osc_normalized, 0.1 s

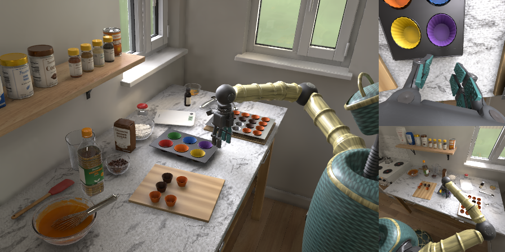R 671 -142 84, 0 0 -100, -22 -98 0, 52. Base. Camera 18 1096 913, 49 -73 -48, -82 -57 4

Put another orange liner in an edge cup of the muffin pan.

[0.002, 0.177, 0.002, 0.000, 0.000, 0.000, 0.08, 0.000, 0.000, 0.000]
